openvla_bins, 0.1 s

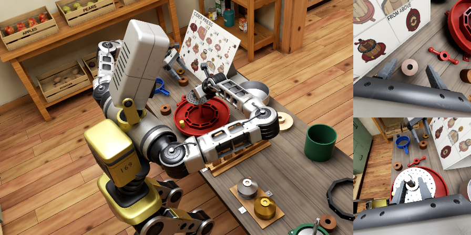R 95 -108 1467, -29 12 95, 83 -47 31, 31. L 25 -235 1775, 63 70 33, -44 68 -59, 76. Base. Camera 1139, -16 -71 -69

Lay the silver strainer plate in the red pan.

131 140 139 128 128 128 2 128 128 128 128 128 128 176 128 128 128
